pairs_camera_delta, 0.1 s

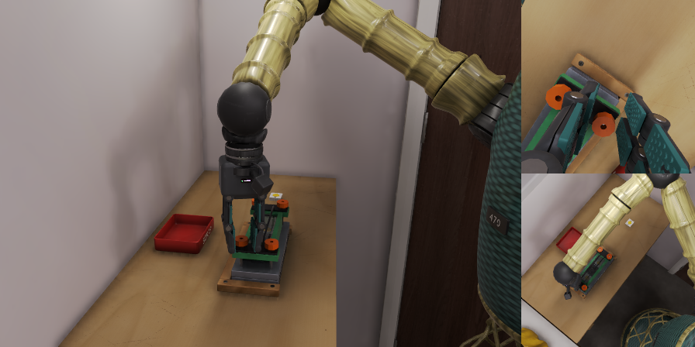R -31 114 809, -2 94 33, -99 3 -17, 32. Camera 1364, 1 -94 -34

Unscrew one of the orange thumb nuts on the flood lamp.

position x=-10 y=+0 z=+1 rotation rx=-0.5 ry=+26.5 rz=+8.9 grip=+8
